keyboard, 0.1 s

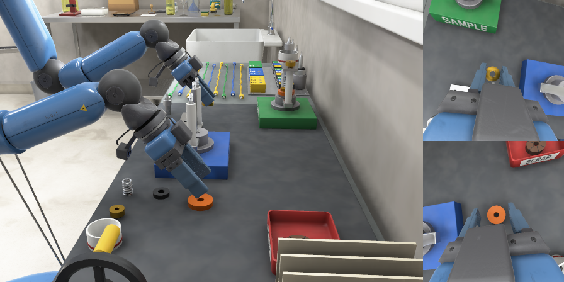R -24 375 694, 62 78 -4, -7 0 -100, 64. L -11 337 1098, 63 78 -4, -6 0 -100, 33. Base. Camera 1288, 0 39 92, 100 1 0

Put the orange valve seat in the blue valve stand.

R> a1 f9 L> x9
